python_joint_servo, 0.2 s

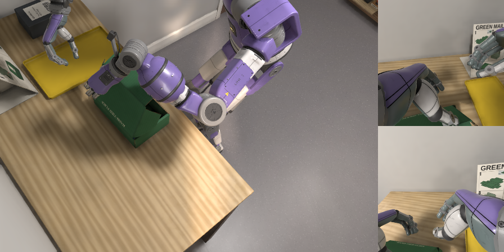R joints 112 26 -70 62 95 -64 40, 654 -25 262, -29 60 -74, 96 16 -24, 23, tips 15 28 125, 21 66 125, 4 66 125, -12 66 122. L joints 85 26 -40 98 45 -92 78, 597 57 214, -3 -53 -84, -91 -33 24, 59, tips 23 3 124, 21 -70 125, 4 -71 125, -12 -69 122. Torso joints 406. Base. Camera 758 765 1201, -32 -39 -87, -88 45 13
right.servo_j([1.948, 0.454, -1.215, 1.088, 1.662, -1.121, 0.695])
right.gripper.move(0.023)
right.move_thumb(0.015, 0.028, 0.125)
right.move_index(0.021, 0.066, 0.125)
right.move_middle(0.004, 0.066, 0.125)
right.move_ring(-0.012, 0.066, 0.122)
left.servo_j([1.487, 0.448, -0.702, 1.709, 0.793, -1.598, 1.365])
left.gripper.move(0.059)
left.move_thumb(0.023, 0.003, 0.124)
left.move_index(0.021, -0.070, 0.125)
left.move_middle(0.004, -0.071, 0.125)
left.move_ring(-0.012, -0.069, 0.122)
torso.move(0.406)
base.move(0.000, 0.000, 0.000)

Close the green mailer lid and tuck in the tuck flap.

right.servo_j([1.949, 0.447, -1.214, 1.070, 1.666, -1.123, 0.684])
right.gripper.move(0.022)
left.servo_j([1.481, 0.443, -0.730, 1.713, 0.738, -1.587, 1.374])
left.gripper.move(0.026)
left.move_thumb(0.016, -0.030, 0.123)
left.move_ring(-0.013, -0.069, 0.122)
